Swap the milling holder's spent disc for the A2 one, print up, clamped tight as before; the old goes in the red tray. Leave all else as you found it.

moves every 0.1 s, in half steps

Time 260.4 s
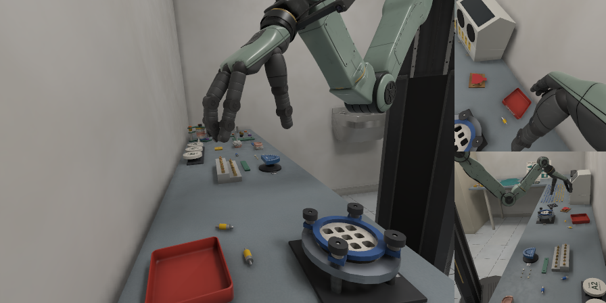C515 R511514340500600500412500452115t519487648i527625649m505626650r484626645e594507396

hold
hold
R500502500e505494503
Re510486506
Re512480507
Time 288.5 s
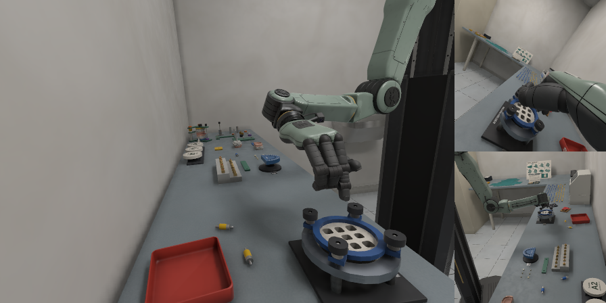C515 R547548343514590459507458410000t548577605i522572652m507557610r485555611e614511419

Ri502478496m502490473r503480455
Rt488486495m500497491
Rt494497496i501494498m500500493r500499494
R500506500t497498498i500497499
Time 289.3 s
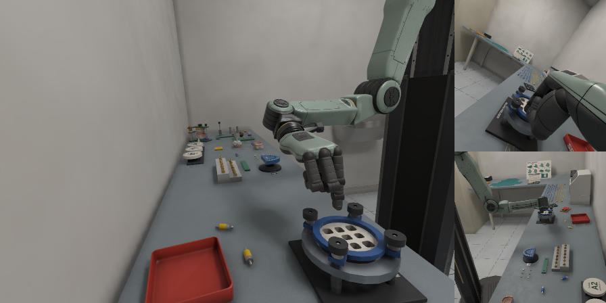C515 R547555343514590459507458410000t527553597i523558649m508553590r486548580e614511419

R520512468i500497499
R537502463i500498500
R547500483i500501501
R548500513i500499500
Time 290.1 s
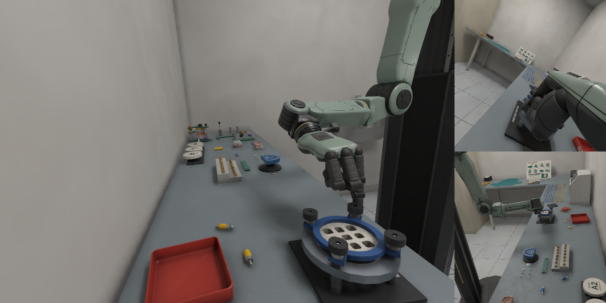C515 R557556347514590459507458410000t527553597i523559649m508553590r486548580e624514422

R448500482i501494498
R461500455i501495498
R489498446
R520498461i499502501
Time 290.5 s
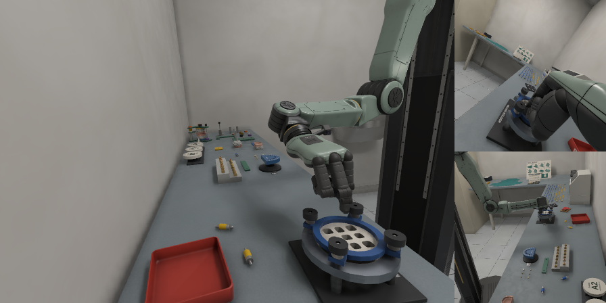C515 R550556338514590459507458409000t527552597i525548645m508553590r486548580e616511418

R544500491i499505503
R557502521i499503501
R544502548i500498499
R515502559i501494498
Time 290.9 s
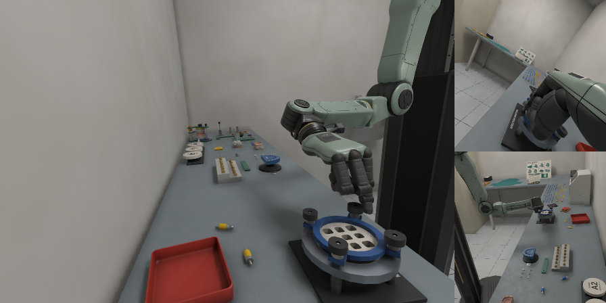C515 R559556343514590459507458409000t527553597i523560649m508553590r486548580e624514421

R472500546i501492498
R452500512i499500500
R454502472i500501500
R476500450
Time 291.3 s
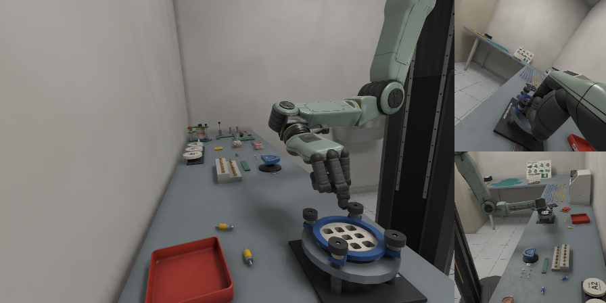C515 R550556343514590459506458410000t527553597i524552647m508553590r486548580e618512420

R504498447i499503501
R529498468i499504502
R549500502i499503502
R549500532i500500501
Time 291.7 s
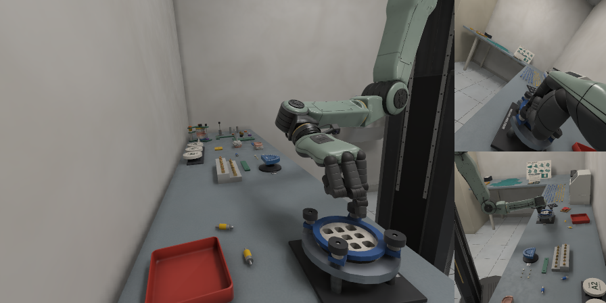C515 R556555338514590459507458410000t527553597i522565651m508553590r486548580e620513419

R531502554i501497499
R501502556i501495499
R468500532i501490498
R448498498i500493498
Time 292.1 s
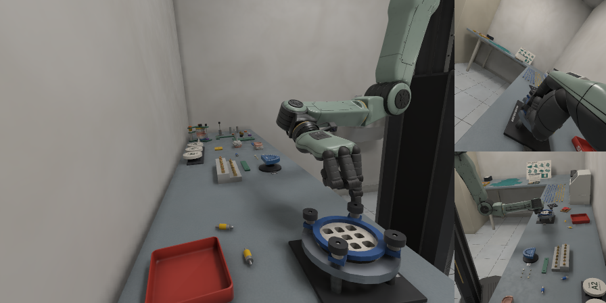C515 R556555347514590459507457410000t527553597i524558649m508553590r486548580e623513422

R447500463i500495498
R476502445i500498499
R512502450i499500500
R538498478
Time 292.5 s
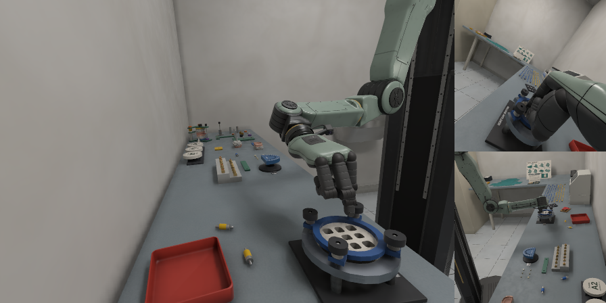C515 R551555337514590459507458409000t527552597i523556648m508553590r486548580e616512418

R551498515i499500500
R545500542i500498499
R522502558i501493498
R489502551i502488496
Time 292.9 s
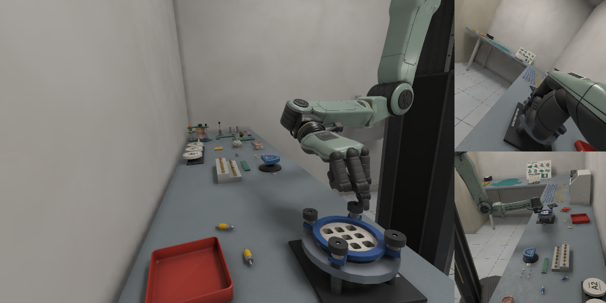C515 R559555345514590459507458410000t527553597i523558649m508553590r486548580e625514421

R458498522i501492497
R451500486i500498499
R466502455i500502501
R493500448i499504502
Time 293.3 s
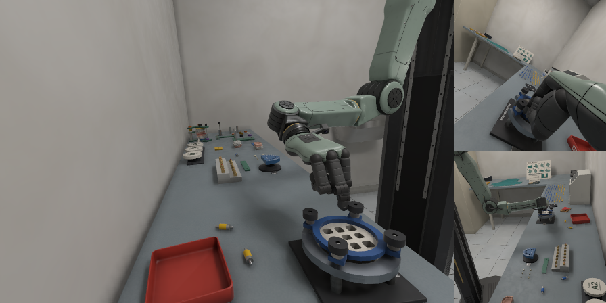C515 R550555341514590459506458410000t527553597i524551646m508553590r486548580e617512419

R522498462
R543500490i499506502
R551500524
R543500538
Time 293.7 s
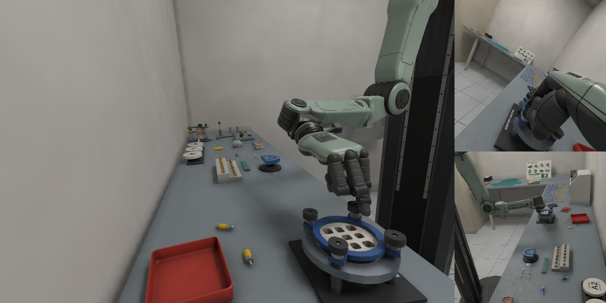C515 R558555340514590459507458410000t527553597i522567651m508553590r486548580e622513420

R523502529i501495499
Ri501494498
R498500503i500496499
Ri500496499
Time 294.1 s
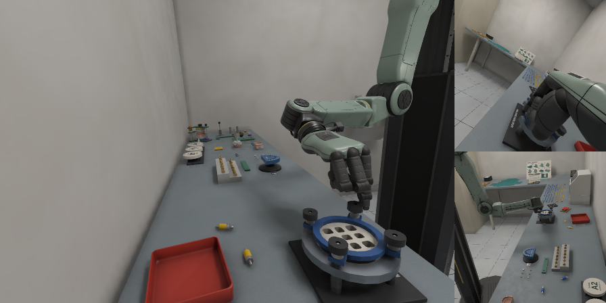C515 R559555342514590459507458410000t527553597i523557649m508553590r486548580e625514421

Ri500499500
Ri500498499
R494500510i500499500
R487500532
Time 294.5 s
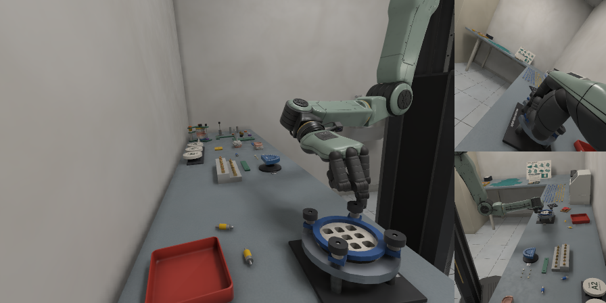C515 R559555344514590459507458410000t527553597i524554648m508553590r486548580e625514421

R472500537i500499500
R453502522i499500500
R439502507i500502501
R436502499
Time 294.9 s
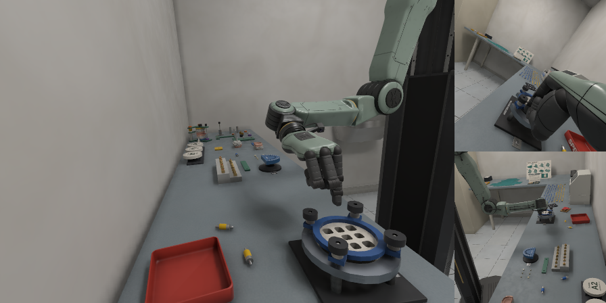C515 R547555348514590459507457410000t527553597i523557649m508553590r486548580e617512421

R438502495
R439502493
R440502489
R439502477
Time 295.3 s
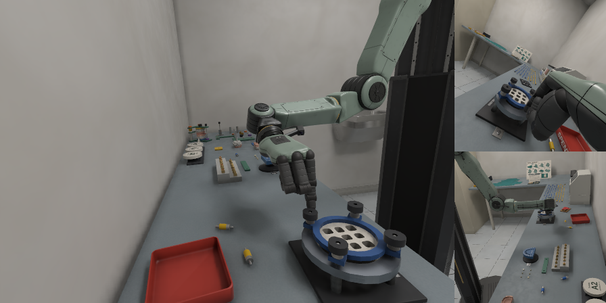C515 R534556346514590459506458410000t527553597i524557649m508553590r486548580e603507418

R448500462
R469498448
R497500448i499504501
R528500463i499505502
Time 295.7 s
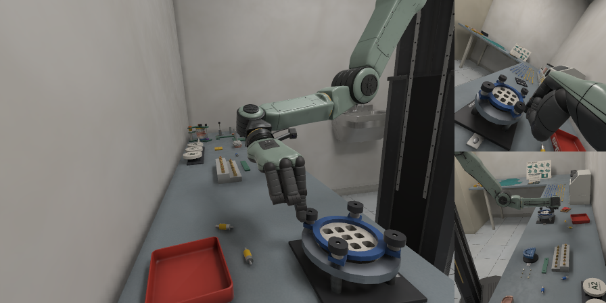C515 R528556336514590459507458410000t527552597i524556648m508553590r486548580e593501412

R547500494i499504501
R552502530i499504501
R537502553i500499500
R506502559
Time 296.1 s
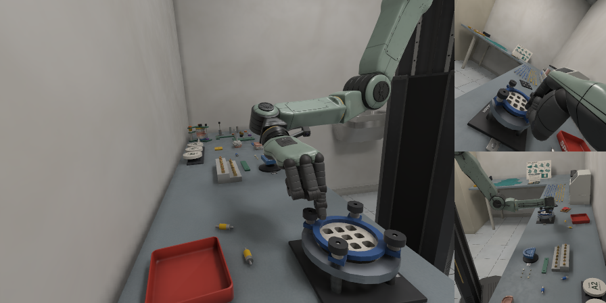C515 R537556341514590459507458410000t527553597i522565651m508553590r486548580e603506415

R473502540i501492498
R449500505i500495499
R449502473i500496499
R472500448
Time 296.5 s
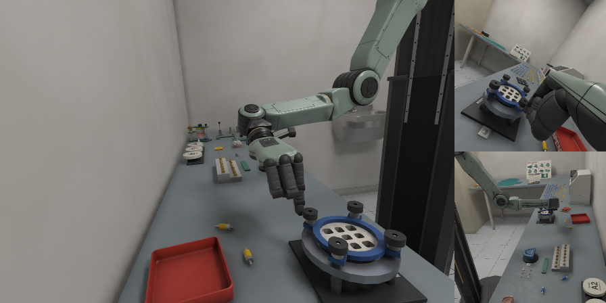C515 R528556341514590459506458410000t527553597i524554648m508553590r486548580e595503415

R504498447i499502501
R534498469i499503501
R547500501i499502501
R548502534
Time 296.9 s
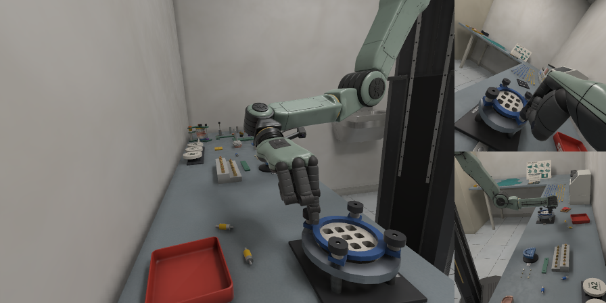C515 R534555336514590459507458409000t527553597i522564651m508553590r486548580e598504413

R531502554
R501500556i501494498
R470500536i501490497
R448500503i501492498
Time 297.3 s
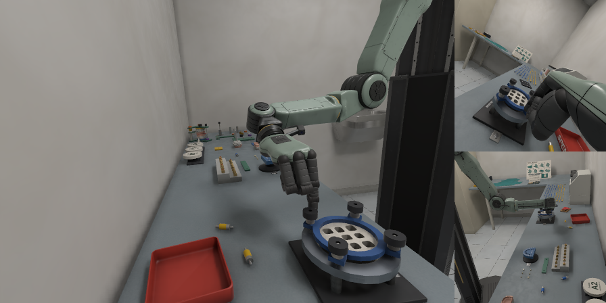C515 R534555345514590459507457410000t527553597i523557648m508553590r486548580e601506417

R447502472i500494498
R472502448i500496499
R506500448
R536496472i500501501
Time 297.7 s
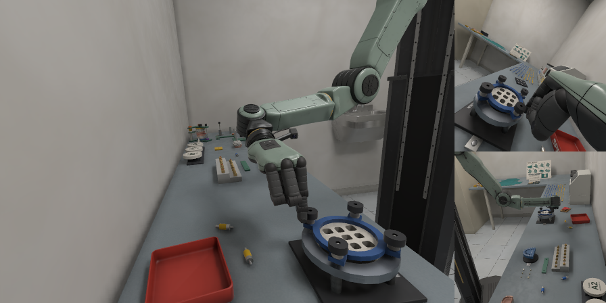C515 R529555335514590459507458409000t527552597i524555648m508553590r486548580e593501412

R549498507i499503501
R547500538i500501500
R528502557
R498502556i501494498
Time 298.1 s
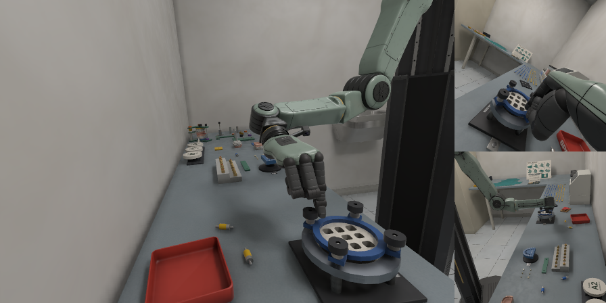C515 R537555342514590459507458410000t527553597i523560650m508553590r486548580e603507416

R469500535i500493498
R451500498i500498500
R460502466i500501500
R484500447i500502501
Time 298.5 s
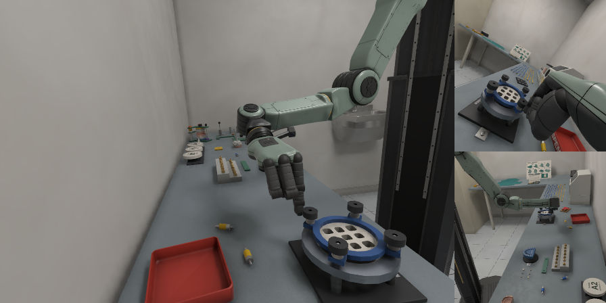C515 R528555340514590459506458410000t527553597i524552647m508553590r486548580e595503415

R510498453i500501500
R536498477
R549500507i500501500
R547502538i500498500
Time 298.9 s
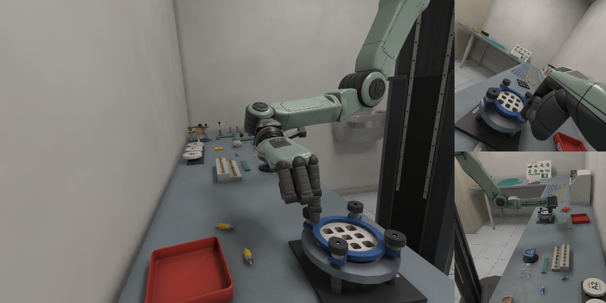C515 R534555337514590459507458410000t527553597i522565651m508553590r486548580e599504413

R529500555i501495499
R497500554i501492498
R476500539i501490497
R475500520i500493498
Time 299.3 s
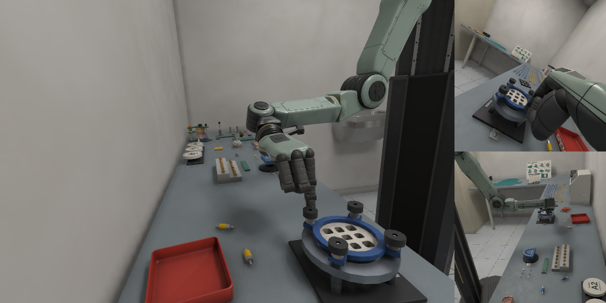C515 R534555346514590459507457410000t527553597i523557649m508553590r486548580e602506417

hold
R504502498i500501500
hold
R495498493
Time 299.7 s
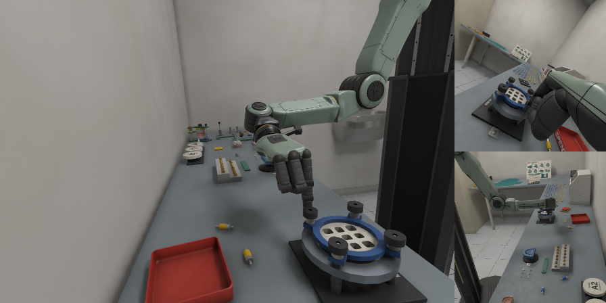C515 R533555346514590459506458410000t527553597i523557649m508553590r486548580e601506417

R472500477i500499500
R463500460i500500501
R479500447
R509500452
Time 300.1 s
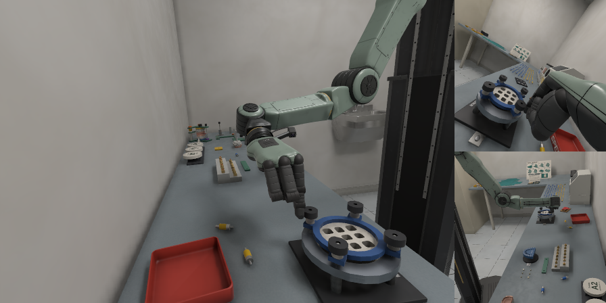C515 R528555337514590459507458410000t527552597i524556648m508553590r486548580e594502413

R538500478i499506502
R554500510
R556500543
R540500539
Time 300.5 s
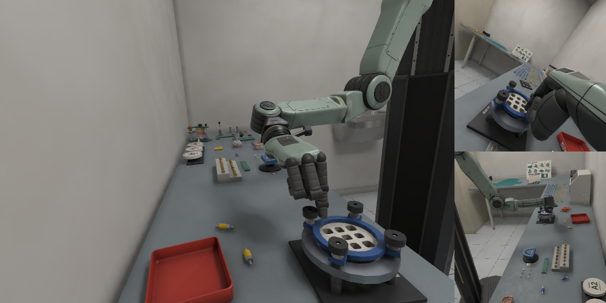C515 R538555340513590459507458409000t527553597i523561650m508553590r486548580e603507415

R512500491i500497499
R486502455i500498499
R464502454
R451500477
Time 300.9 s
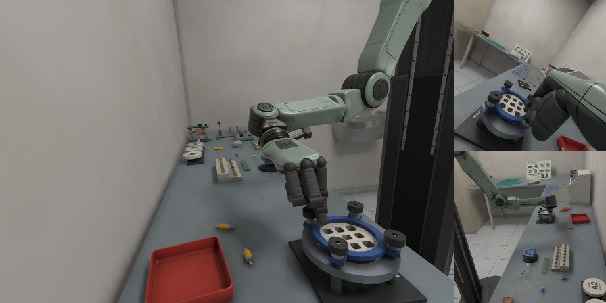C515 R534555333514590459507458409000t527552597i523557649m508553590r486548580e600505413

R443498507
R454498508
R482500476
R501504445
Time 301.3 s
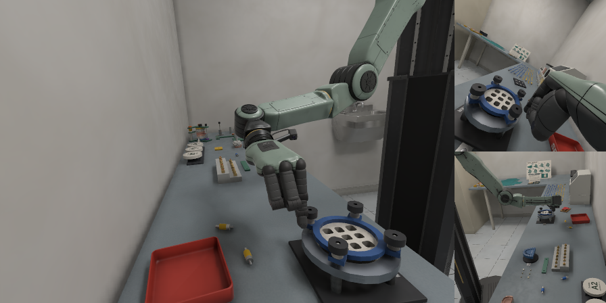C515 R526555330515590459506458410000t527552597i523556648m508553589r486548580e590499410

R507504435
R510502437
R517500438
R523498447
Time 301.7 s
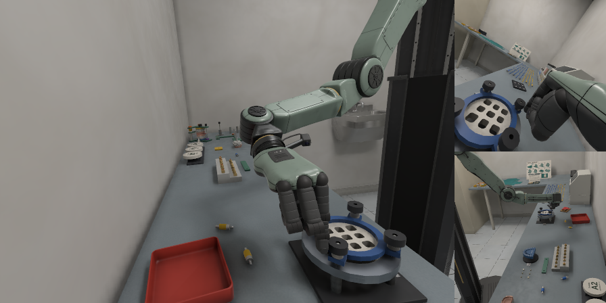C515 R529556316514590459507458409000t527552597i523556648m508553590r486548580e589496403

R535498467
R546502496
R551502529i500502501
R536502555i500499500
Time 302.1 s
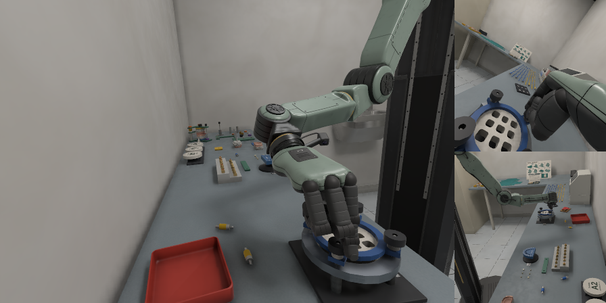C515 R538556316514590459507458409000t527553597i522565651m508553590r486548580e597501404

R505502560i501495499
R471500539
R451502502i501494498
R450502470i500496499
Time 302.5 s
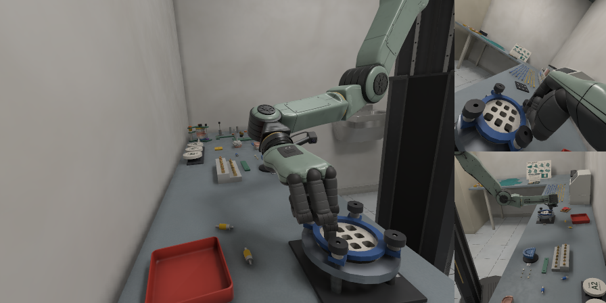C515 R532556321514590459507458410000t527553597i524553647m508553589r486548580e595501406

R473500450i500498499
R502498451
R535498471i499502501
R551500503
